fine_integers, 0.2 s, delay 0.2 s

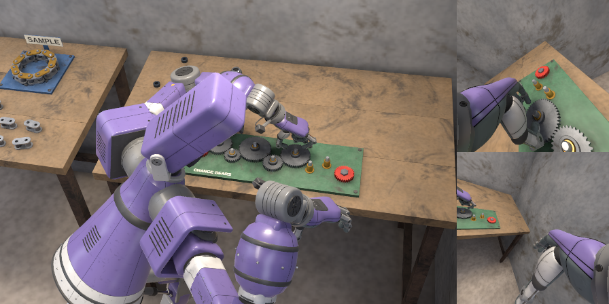R 320 -364 307, 0 0 -100, 100 0 0, 96, tips 15 -12 123, 21 106 124, 4 106 125, -13 107 122. L 537 59 53, 1 2 -100, -85 52 0, 26, tips 16 -18 106, 16 -76 108, 6 -43 71, -10 -40 64. Base. Camera -134 -956 1390, 27 61 -74, 88 -47 -6
32013,-36438,30667,-22208,-22218,-2,9600,1493,-1203,12307,2112,10564,12424,394,10632,12533,-1255,10668,12163,53747,5919,5293,-15231,27257,181,2640,1593,-1789,10647,1626,-7566,10792,624,-4291,7149,-994,-3962,6362,0,0,0

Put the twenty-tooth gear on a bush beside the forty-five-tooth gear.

32007,-36425,30664,-22207,-22219,0,9600,1492,-1200,12307,2113,10562,12425,393,10631,12533,-1256,10666,12164,54534,13421,6976,-15319,27419,-55,2616,1566,-1735,10657,1618,-7545,10785,623,-4359,7409,-993,-4054,6583,-4,-5,1
